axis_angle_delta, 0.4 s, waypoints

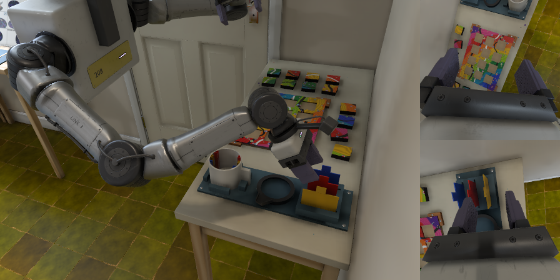R 745 -190 164, 59 1 -81, 1 -100 0, 48. L 460 162 365, 41 -54 -74, -91 -20 -36, 94. Base. Camera 803 -767 697, -36 70 -62, 91 40 -8

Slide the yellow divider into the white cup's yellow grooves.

right position: 3.3 1.4 -6.6; rotation: 0.40 0.58 -0.70 0.7; gripper: 2.2
left position: 0.0 0.0 0.0
base: 0.0 0.0 0.0
